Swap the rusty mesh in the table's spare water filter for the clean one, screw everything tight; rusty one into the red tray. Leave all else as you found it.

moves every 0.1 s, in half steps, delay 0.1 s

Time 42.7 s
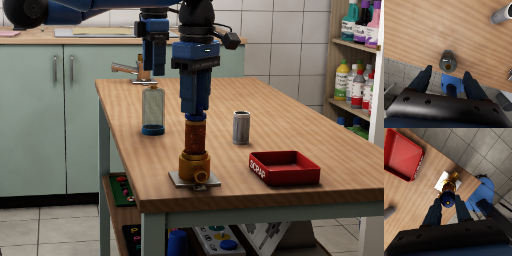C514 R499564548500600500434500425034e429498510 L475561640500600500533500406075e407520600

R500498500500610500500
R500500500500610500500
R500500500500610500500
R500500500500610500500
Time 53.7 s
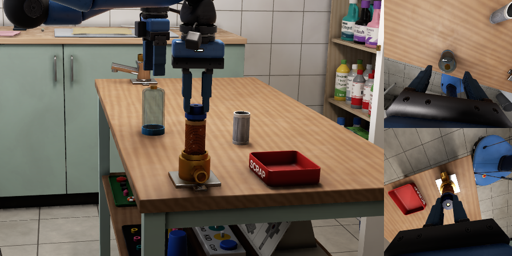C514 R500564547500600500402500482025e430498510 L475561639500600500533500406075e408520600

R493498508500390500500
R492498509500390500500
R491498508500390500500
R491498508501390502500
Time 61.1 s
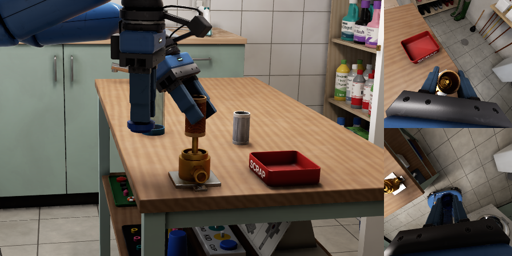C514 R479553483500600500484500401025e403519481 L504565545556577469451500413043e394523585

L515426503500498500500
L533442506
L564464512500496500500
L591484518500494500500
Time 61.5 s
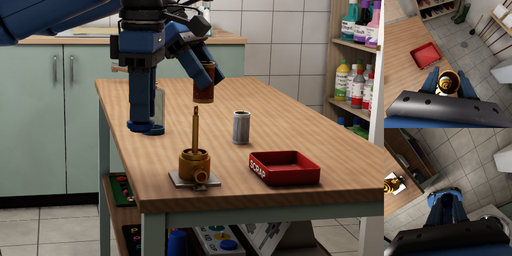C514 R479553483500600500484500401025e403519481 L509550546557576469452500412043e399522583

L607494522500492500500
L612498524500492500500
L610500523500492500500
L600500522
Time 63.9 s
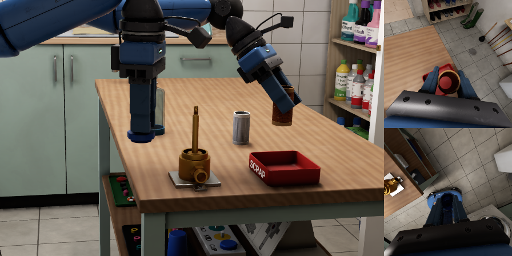C514 R479557483500600500484500401025e403523481 L548564555559577474460500408043e434514580

L498558504
L499558503
L498558504
L498556504
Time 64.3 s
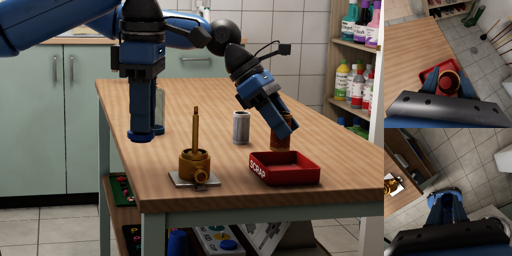C514 R479557483500600500484500401025e403523481 L547578556559576474460500408043e436512580

L499550503
L498540501
L498528501
L498516501
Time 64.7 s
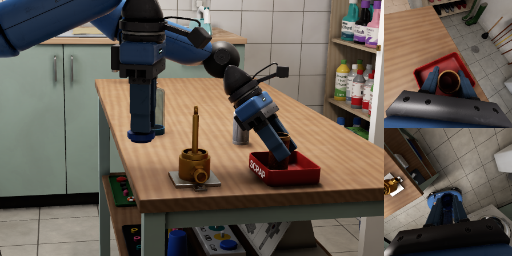C514 R479557483500600500484500401025e403523481 L547588556559576474460500408043e440509580

L500506500500500500519
hold
hold
R500500500
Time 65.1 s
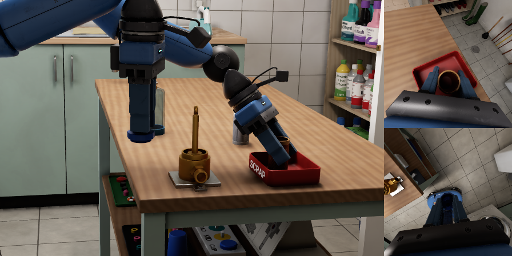C514 R479557483500600500484500401025e403523481 L547589556559576475460500408047e442508580

hold
L500500500
hold
hold
L494492501
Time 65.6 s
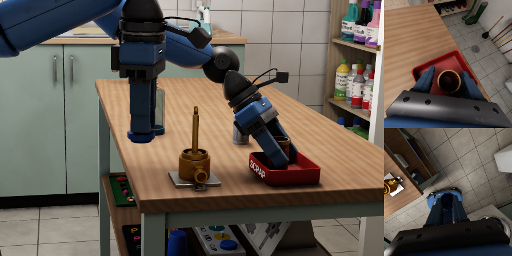C514 R479557483500600500484500401025e403523481 L547590556559576474460500408062e442508580

L487482505
L475468512
L465454520
L455450535500496500500
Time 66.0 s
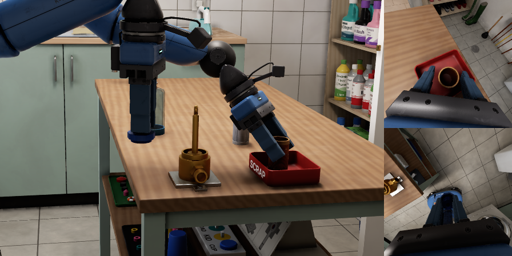C514 R479557483500600500484500401025e403523481 L544586557559577474460500408062e435513581

L452450553500492500500
L454462577501486502500
L457474598501478502503
L460484615501472502500
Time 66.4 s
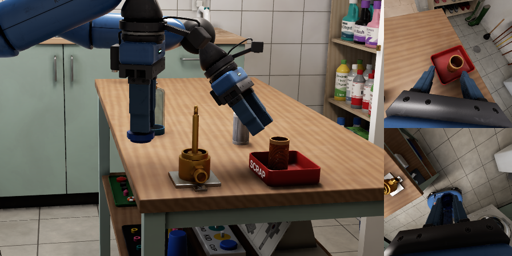C514 R479557483500600500484500401025e403523481 L534576569560577478466500406062e419521585

L460490624501470502504
L460492628500470500500
L460492628500470500500
L464492615500472500500
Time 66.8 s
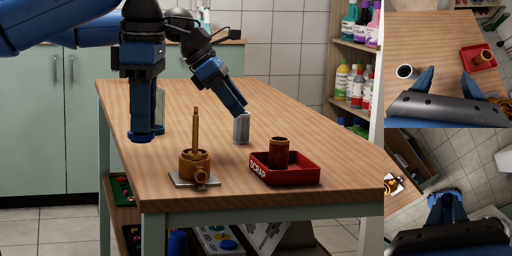C514 R479557483500600500484500401025e403523481 L525573595563577492487500401066e408525590

L470492597501476497500
L478496570501484497500
L487498542502490499500
L495498519
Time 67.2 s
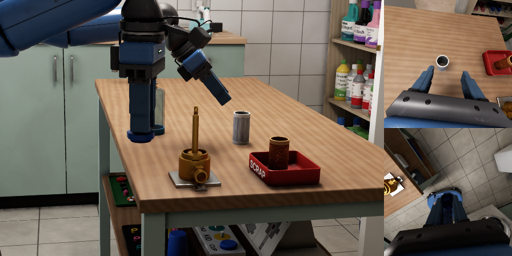C514 R479557483500600500484500401025e403523481 L518571616564577502504500400066e403526592

L498500505500498500500
L500500500
hold
L502500499
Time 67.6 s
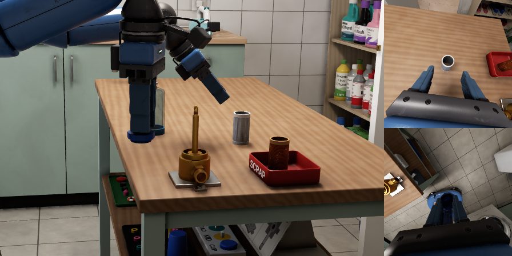C514 R479557483500600500484500401025e403523481 L517571619564577504507500400066e403526592

L507508501
L515518503
L529534502
L543546503500500500497
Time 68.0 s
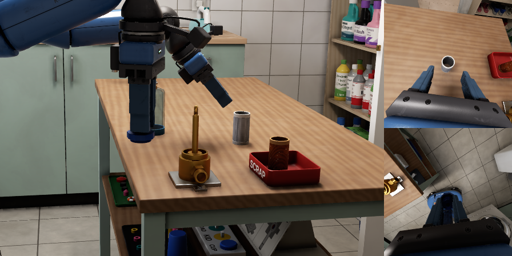C514 R479557483500600500484500401025e403523481 L520574619564576504507500400066e405525593

L546552504
L543550503
L536542503
L529534502
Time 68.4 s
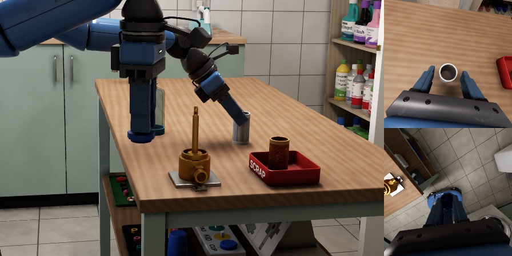C514 R479557483500600500484500401025e403523481 L530587620564577504507500400063e418521596

L520522503
L510512501
L504506500
hold
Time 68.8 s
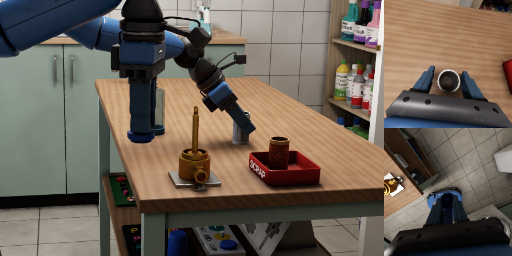C514 R479557483500600500484500401025e403523481 L533590620564577504507500400063e423519597

hold
L498500501500500500477
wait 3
L499498498
hold
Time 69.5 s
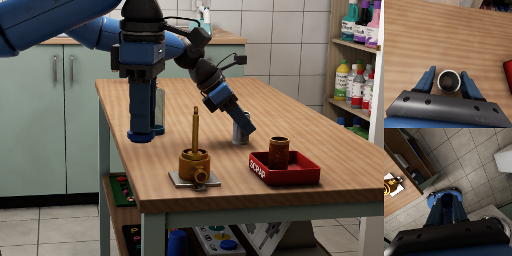C514 R479557483500600500484500401025e403523481 L534590620564577504507500400045e423519597

hold
hold
L500486500500500500496
L500470500
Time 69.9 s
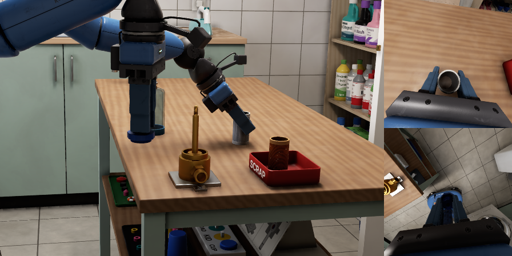C514 R479557483500600500484500401025e403523481 L534589620564577504507500400043e423519597

L500450500
L500436500
L500444500
L500462500
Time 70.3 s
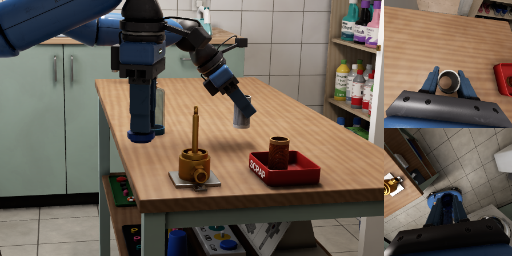C514 R479557483500600500484500401025e403523481 L534579620564577504507500400043e420520597

L500482500
hold
hold
L494494485500504500500
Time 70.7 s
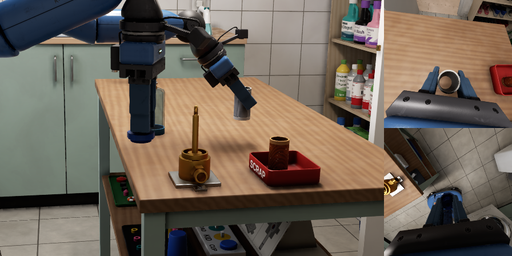C514 R479557483500600500484500401025e403523481 L534575620564577504507500400043e419521596

L485484465501510502500
L472472435502520503500
L465458410500528504500
L459454395499532503500
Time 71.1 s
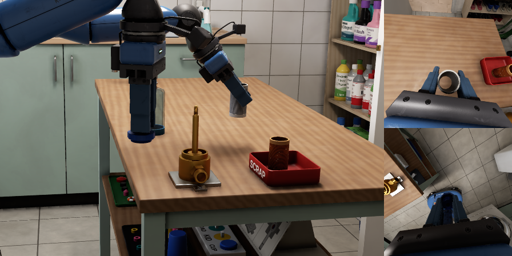C514 R479557483500600500484500401025e403523481 L528569607562578496493501400043e413523593

L456452390499532503500
L455450388498534501500
L456450387498536501500
L456450387497536499500
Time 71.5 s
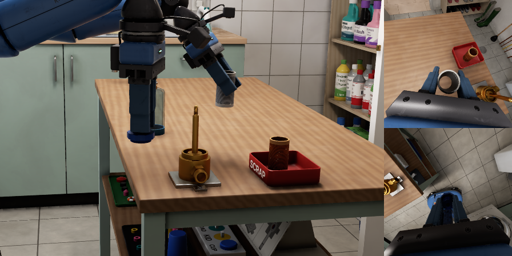C514 R479557483500600500484500401025e403523481 L520560585560578483471501404043e407525589

L456450387496534498500
L457458391498528497500
L460468396498522497500
L464482408496516498500
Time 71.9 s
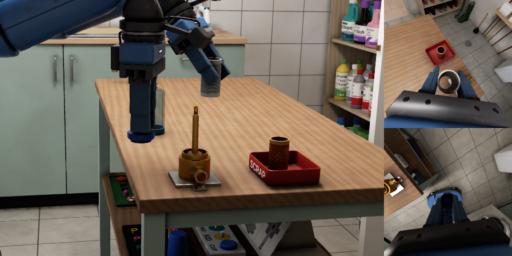C514 R479557483500600500484500401025e403523481 L511550561556577469450501413043e402526586

L470498423
L478518446
L487534466
L493556483
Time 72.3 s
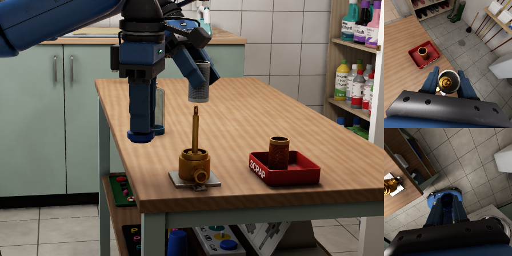C514 R479557483500600500484500401025e403523481 L505552546554576465446500416043e398527584

L497572495
L498578501
L498574501
L498554501
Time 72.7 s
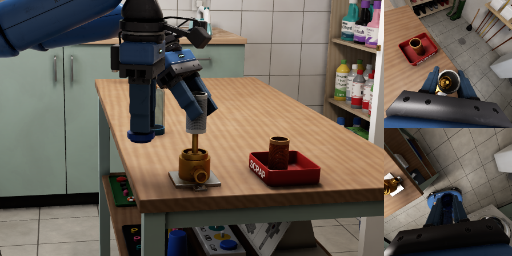C514 R479557483500600500484500401025e403523481 L504569545554576465446500416043e395527585

L500532500
L500516500
hold
hold
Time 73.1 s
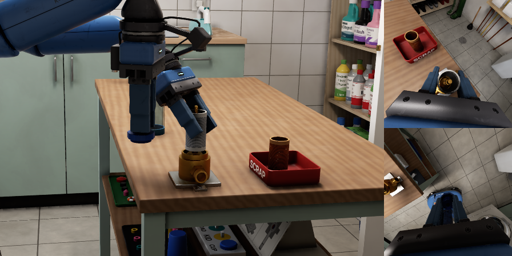C514 R479557483500600500484500401025e403523481 L504574545554576465446500416043e395527585

hold
L498500501
L498504501
L498508501
L498512501
L498514501
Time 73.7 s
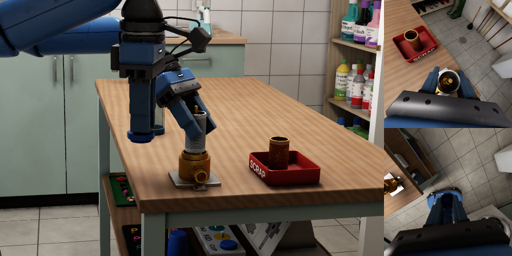C514 R479557483500600500484500401025e403523481 L504575545554576465446500416043e395527585

L500514500
L500510500
L500506500500500500519
hold
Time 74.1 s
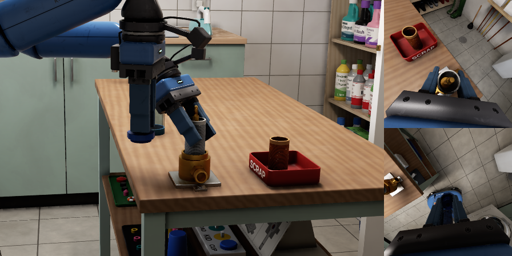C514 R479557483500600500484500401025e403523481 L504578545554576465446500416043e395527585

hold
hold
hold
hold
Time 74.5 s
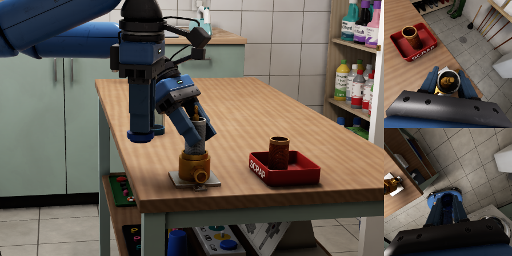C514 R479557483500600500484500401025e403523481 L504578545554576465446500416053e395527585

hold
hold
hold
hold
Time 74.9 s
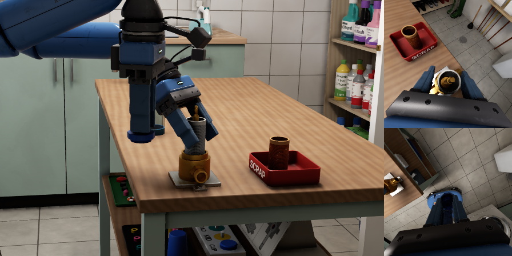C514 R479557483500600500484500401025e403523481 L504578545554576465446500416062e395527585

R503498514500498500500 L493490504
R512498533500494500500 L484476512
R520496560500488500500 L470458520
R527492584500482500500 L459442528
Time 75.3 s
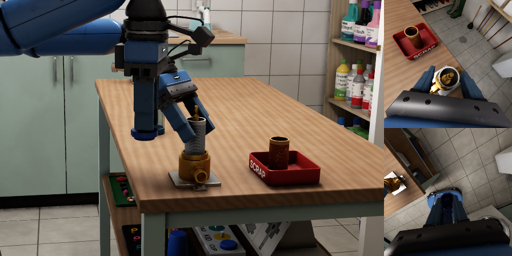C514 R481557488500600500488500401025e404522482 L502575547554576465446500416062e393527585

R532490597500480500500 L455440542500498504500
R535490602500480500500 L456448557500494509503
R536492604502478499500 L465466580499486519500
R536492604502478499500 L472484601497476527506
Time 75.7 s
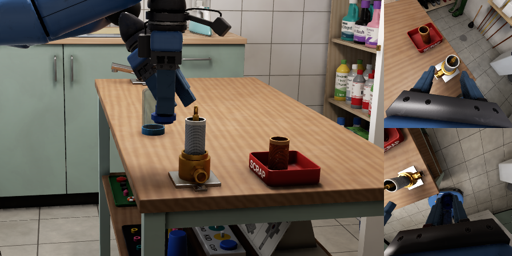C514 R488555510500600499503500400025e412518489 L492563557552579467449497414062e384527587

R536492604502480499500 L477496614497470531500
R536492604500480500500 L478502623501468534503
R535494602500478500500 L477504626504466535500
R532496597502480499500 L478502627504466535503
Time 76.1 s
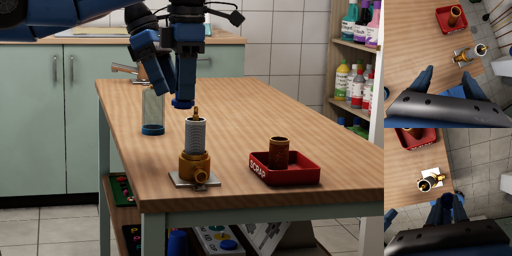C514 R495554533499600499519500402025e422511500 L486562583538589476472487405071e385527587

R525500576502486499500 L478502627505464534500
R518506552502490499500 L477502626507462533500
R510508526502494499500 L477500626509462532500
R504506507 L477500626511464528505
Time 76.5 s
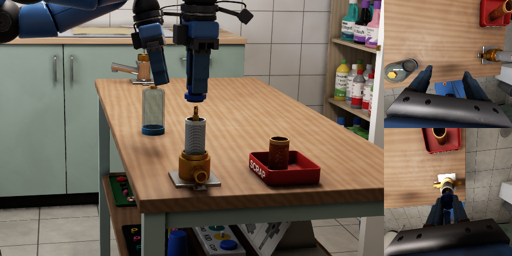C514 R500555548500600500530500404025e430501510 L481562610520597487502486401074e395527590

R499504498 L479500620513464527500
L480498610512466525500
L484498585510474517500
L489500554509484511500
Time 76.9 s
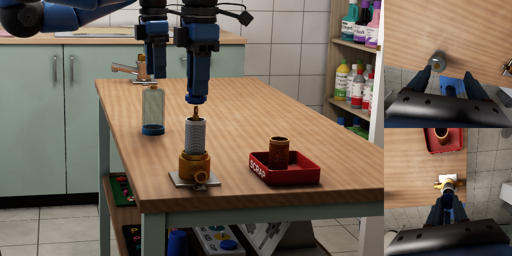C514 R500556548500600500530500405025e430501510 L476562635504600497528496404079e406525598

L494500526
hold
hold
hold
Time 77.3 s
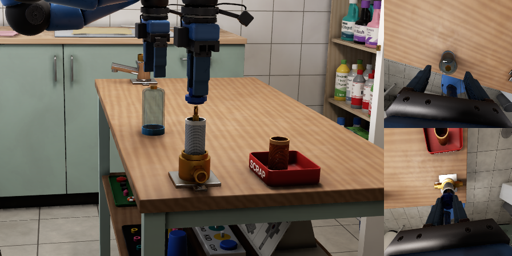C514 R500556548500600500530500405025e430501510 L475562640500600500533500406079e408524600

hold
hold
R501500502
R502502499
R502506499
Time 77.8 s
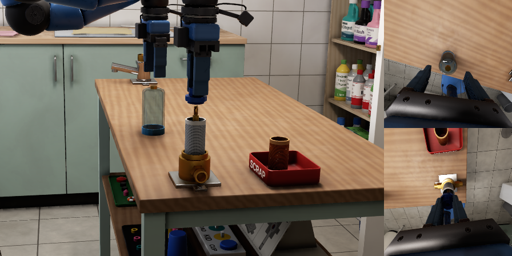C514 R500556548500600500530500405025e430501510 L475562640500600500533500406079e408524600

R499508498
R499510498
R500510500
R500510500
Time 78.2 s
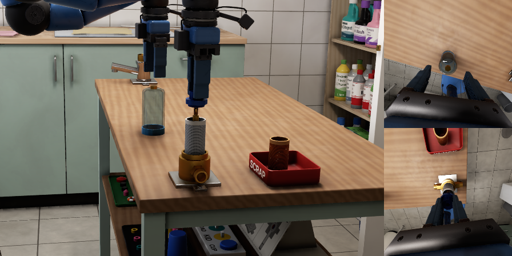C514 R501558548500600500530500405025e430501510 L475562640500600500533500406079e408524600

R498510501
R498510501
R500508500
R500508500
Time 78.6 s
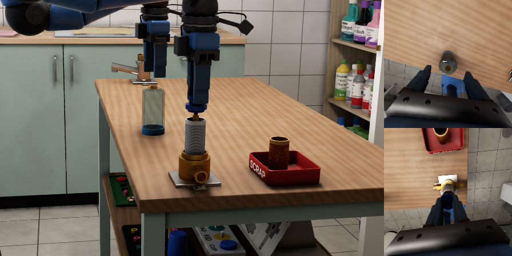C514 R501560548500600500530500405025e430501510 L475562640500600500533500406079e408524600

R499510498
R500512500
R500510500
R500508500
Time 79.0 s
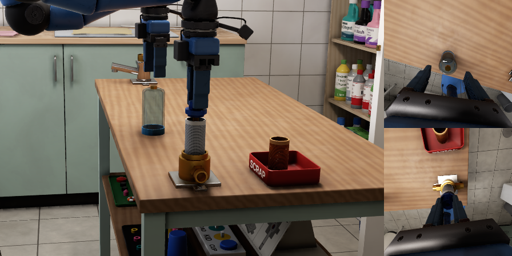C514 R501563548500600500530500405025e430501510 L475562640500600500533500406079e408524600

R500508500
R500506500
hold
hold
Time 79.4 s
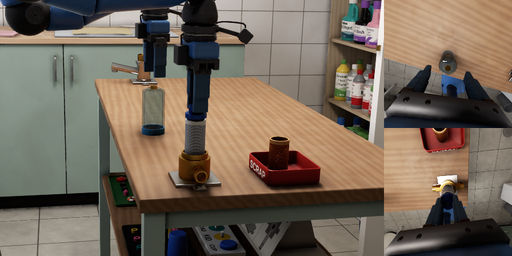C514 R501564548500600500530500405025e430501510 L475562640500600500533500406079e408524600

hold
R501502502499524498500
R500502500499554498500
R501502502500582500500
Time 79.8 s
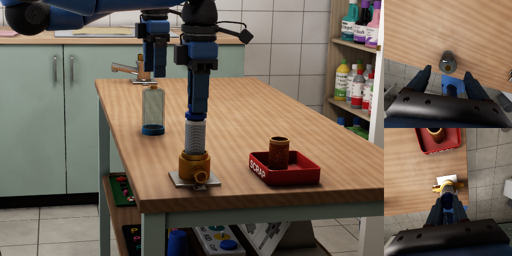C514 R501564548500600500517500401025e430501510 L475562640500600500533500406079e408524600

R501502502500600500500
R499502503499608498500
R500500504499612498500
R500500504500612500500
